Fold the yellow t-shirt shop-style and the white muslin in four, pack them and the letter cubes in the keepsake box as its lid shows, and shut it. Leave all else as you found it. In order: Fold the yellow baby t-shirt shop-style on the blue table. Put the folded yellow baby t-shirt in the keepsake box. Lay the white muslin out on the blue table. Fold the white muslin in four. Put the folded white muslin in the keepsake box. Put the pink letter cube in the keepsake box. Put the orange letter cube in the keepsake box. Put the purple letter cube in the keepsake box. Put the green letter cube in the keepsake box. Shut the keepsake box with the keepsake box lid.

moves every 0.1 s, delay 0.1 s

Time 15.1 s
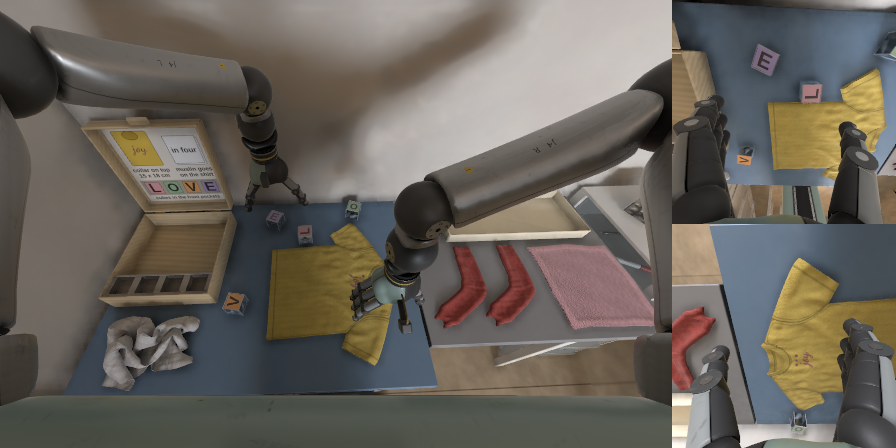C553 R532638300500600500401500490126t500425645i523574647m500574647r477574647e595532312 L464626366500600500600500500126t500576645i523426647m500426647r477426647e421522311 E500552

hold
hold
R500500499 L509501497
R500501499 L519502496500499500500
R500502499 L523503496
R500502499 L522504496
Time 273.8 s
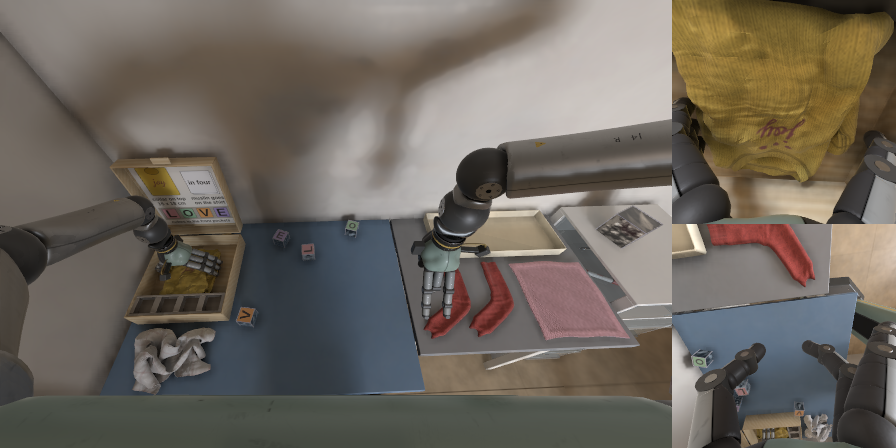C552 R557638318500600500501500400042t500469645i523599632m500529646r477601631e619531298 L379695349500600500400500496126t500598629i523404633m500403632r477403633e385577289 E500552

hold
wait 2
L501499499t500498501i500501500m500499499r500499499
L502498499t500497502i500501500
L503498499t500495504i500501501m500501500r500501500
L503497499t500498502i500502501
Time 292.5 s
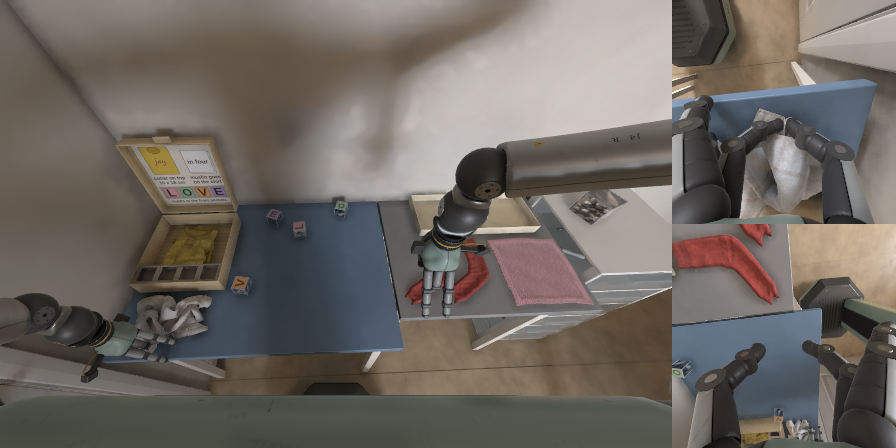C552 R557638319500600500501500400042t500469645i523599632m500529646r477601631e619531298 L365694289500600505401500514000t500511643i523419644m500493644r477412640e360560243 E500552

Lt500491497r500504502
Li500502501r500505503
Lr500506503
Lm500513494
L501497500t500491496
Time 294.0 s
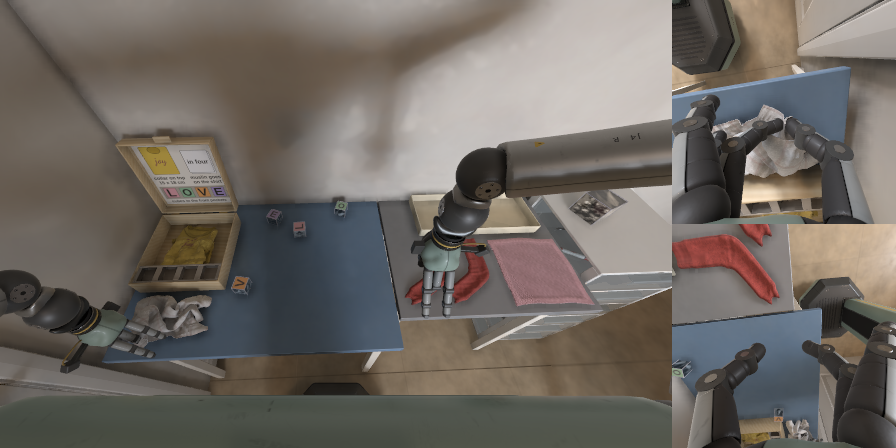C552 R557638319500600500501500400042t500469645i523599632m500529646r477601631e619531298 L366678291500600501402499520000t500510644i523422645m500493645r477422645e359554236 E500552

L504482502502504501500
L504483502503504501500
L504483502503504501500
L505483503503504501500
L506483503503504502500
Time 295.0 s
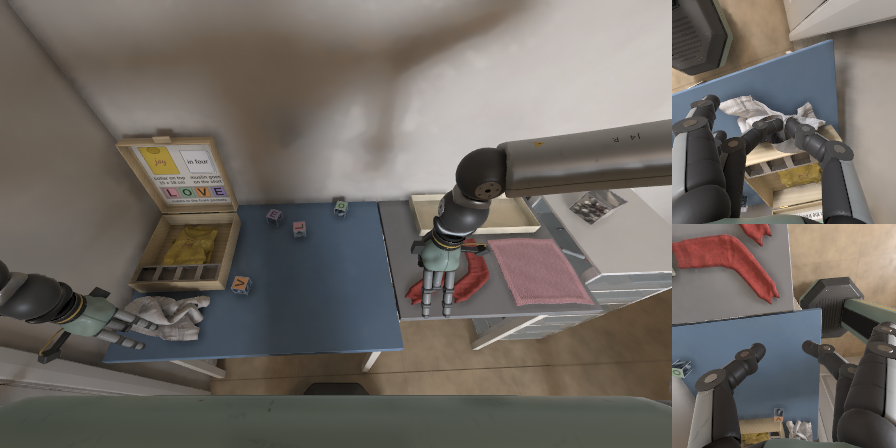C552 R557638319500600500501500400042t500469645i523599632m500529646r477601631e619531298 L370660295496599511406492533000t500510644i523422645m500493645r477422645e359549225 E500552

L507484504503504502500
L508484504502504502500
L508483505502504501500
L507487504502503501500e500501496
L504493501e500503498
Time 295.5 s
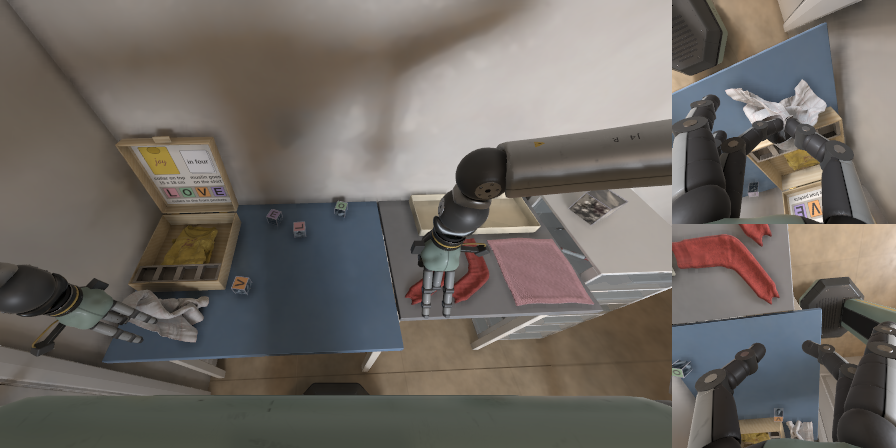C552 R557638319500600500501500400042t500469645i523599632m500529646r477601631e619531298 L373652298494599516409488540000t500510644i523422645m500493645r477422645e359548223 E500552

hold
hold
hold
hold
hold
L511496504498503499500
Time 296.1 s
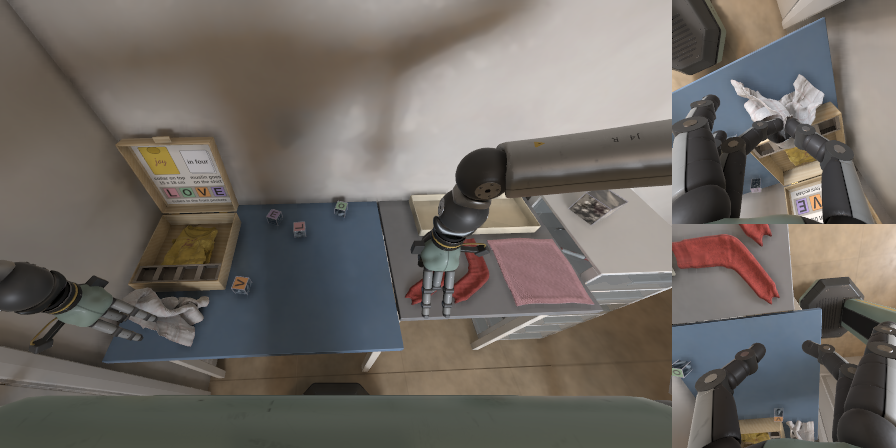C552 R557638319500600500501500400042t500469645i523599632m500529646r477601631e619531298 L374651298494599516409488540000t500510644i523422645m500493645r477422645e359548222 E500552

L522494509496507499500
L526494512495508499500
L527494511495508499500
L526493509495508499500
L526493508495508499500
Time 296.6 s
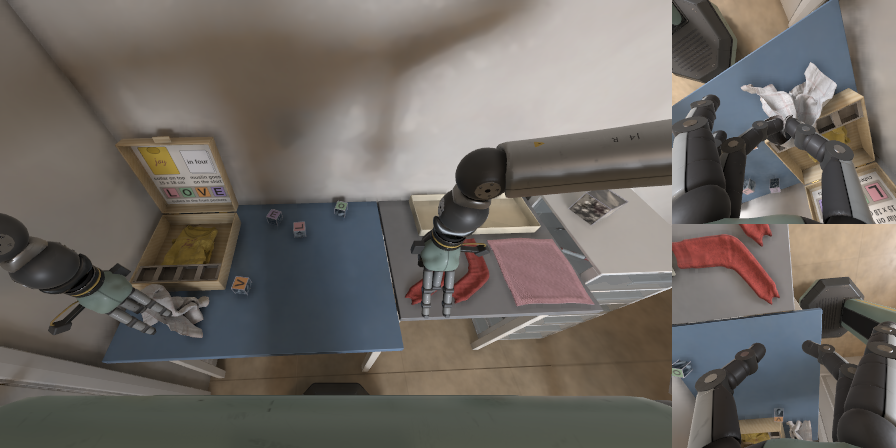C552 R557638319500600500501500400042t500469645i523599632m500529646r477601631e619531298 L387648304498600508416494554000t500510644i523422645m500493645r477422645e359552236 E500552

L526493507495508499500
L526493507495508499500
L527494507496508499500
L527494506498508499500
L527494504499509500500
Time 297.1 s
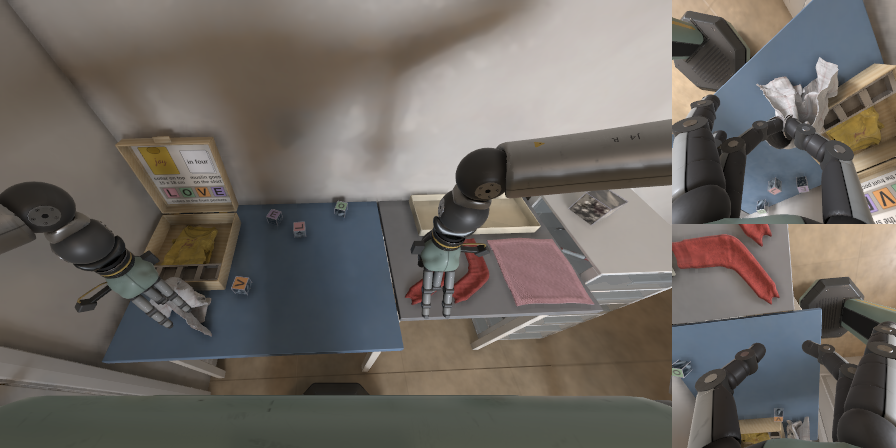C552 R557638319500600500501500400042t500469645i523599632m500529646r477601631e619531298 L401645308500600501425500566000t500510644i523422645m500493645r477422645e361555250 E500552

L527494503499509500500
L527495503500508500500
L528495503500509500500e507499524
L528494502500509500500e508494525
L528494502500509500500e509494525
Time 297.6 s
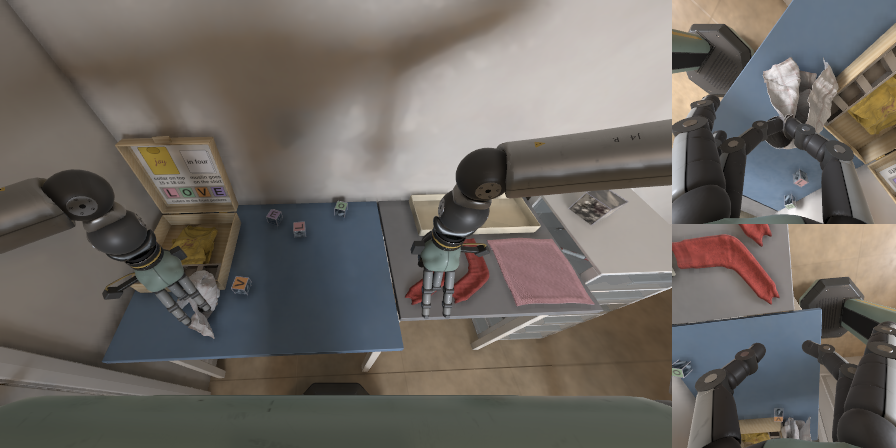C552 R557638319500600500501500400042t500469645i523599632m500529646r477601631e619531298 L417642310500600500438500579000t500510644i523422645m500493645r477422645e364555262 E500552

L528494502500509499500e510494525
L528494503500509499500e511493525
L527493503500508500500e513491527
L526493503500509500500e514488526
L526493504501509500500e515487525
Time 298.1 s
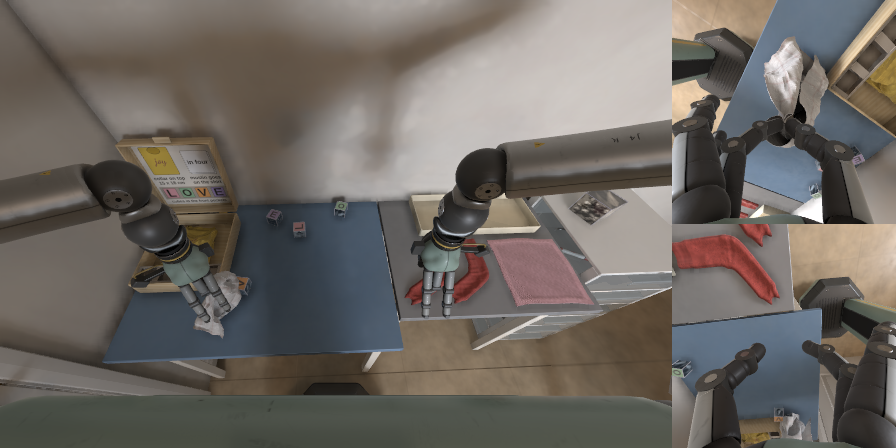C552 R557638319500600500501500400042t500469645i523599632m500529646r477601631e619531298 L431639313500600500453500588000t500510644i523422645m500493645r477422645e370550276 E500552

L526492504501508500500e517486525
L525491504501507500500e518484524
L524490505502507500500e518483522
L525489506503507500500e519482521
L525489506503506500500e520480520
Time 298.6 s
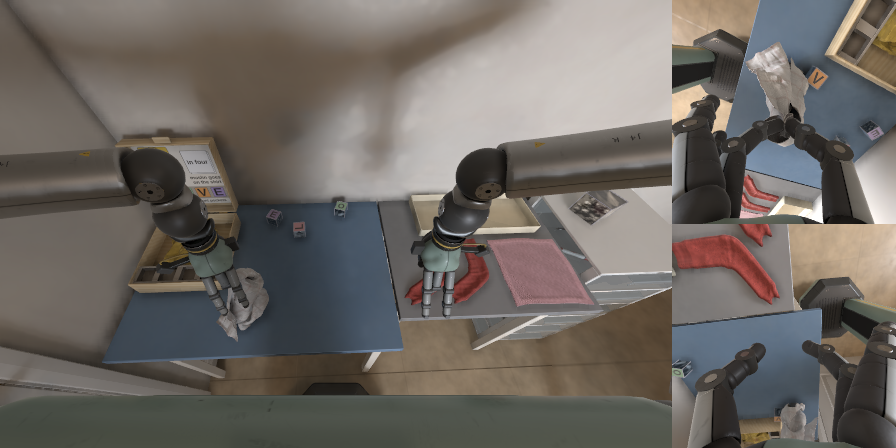C552 R557638319500600500501500400042t500469645i523599632m500529646r477601631e619531298 L443635316500600503464497593000t500510644i523422645m500493644r477422645e379541288 E500552

L525487507503506500500e523474519
L524486508503506500500e525471517
L524486508502506500500
L523486508502506500500
L522485509503507500500
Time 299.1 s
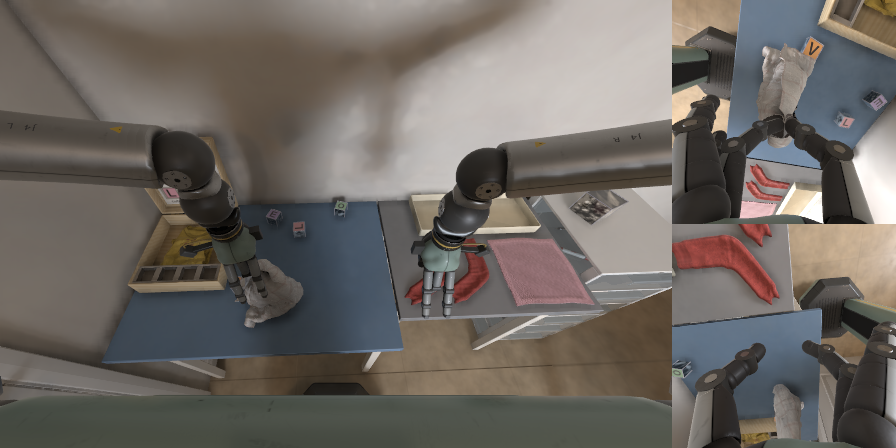C552 R557638319500600500501500400042t500469645i523599632m500529646r477601631e618531298 L457628321500600508475492597000t500510644i523422645m500493644r477422645e391529297 E500552

L521485509503507500500
L521485509503506500500e522482509
L519485510503506501500e523476507
L518484510503506501500e521482506
L517484510503506500500e516488504
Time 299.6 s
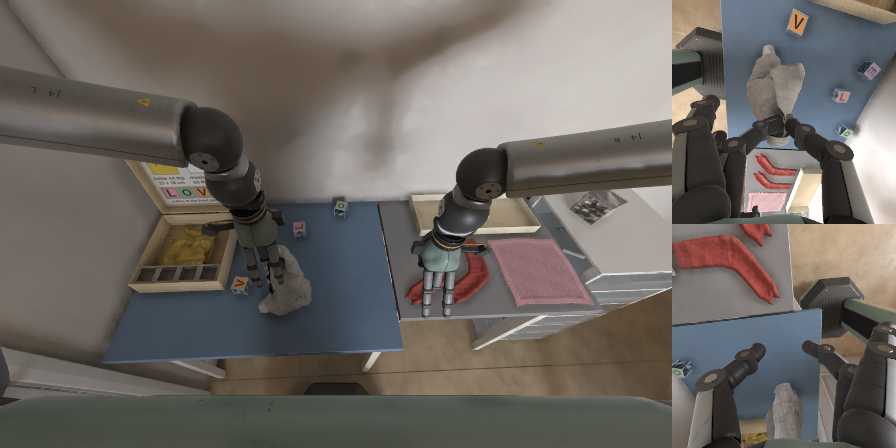C552 R557638319500600500501500400042t500469645i523599632m500529646r477601631e618531298 L468620327500599513487487598000t500510644i523422645m500493644r477422645e402520302 E500552

L516485511505504500500
L515484512507502500500
L515484511507502500500
L515484512507502501500
L514483513507501501500
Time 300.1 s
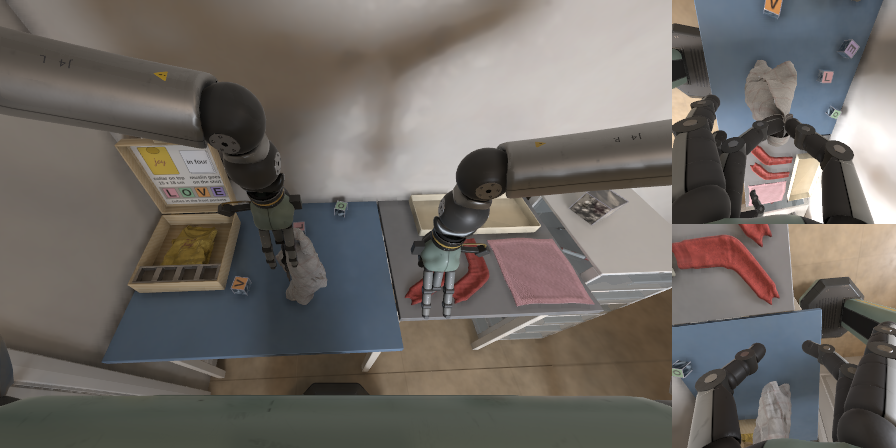C552 R557638319500600500501500400042t500469645i523599632m500529646r477601631e619531298 L476611334500597524493476597000t500510644i523422645m500493644r477422645e410514303 E500552

L514483514507501500500
L513483514507501500500
L511482515507502500500e516483497
L511481515508502501500e517477494
L511481516508501501500e516482495
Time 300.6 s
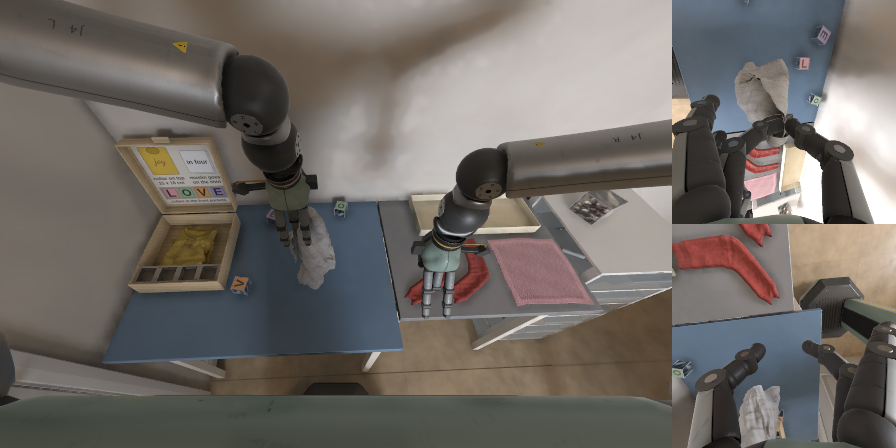C552 R557638318500600500501500400042t500469645i523599632m500529646r477601631e618531298 L484602343499593537496463593000t500510644i523422645m500493644r477422645e418506302 E500552

L511481517507501500500
L510481518507502500500
L508480518508502500500
L507481516507502501500
L504488510504501500500
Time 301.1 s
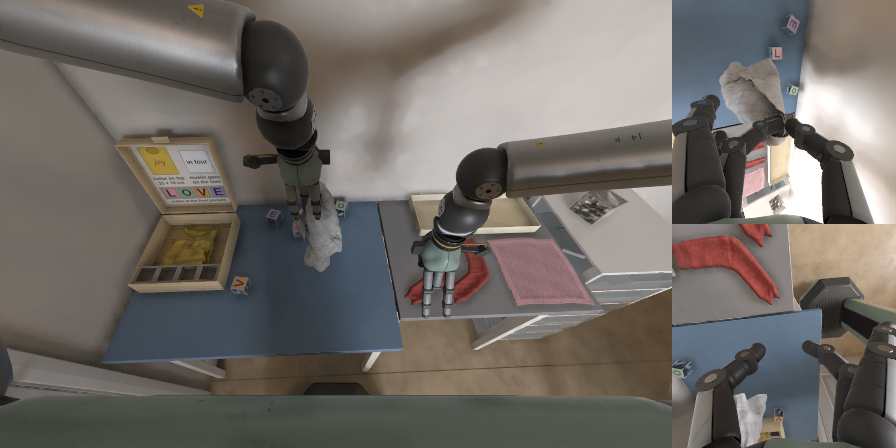C552 R557638318500600500501500400042t500469645i523599632m500529646r477601631e618531298 L489591354500587549499451587000t500510644i523422645m500493644r477422645e423501301 E500552

L501495502502500500500
hold
hold
hold
hold
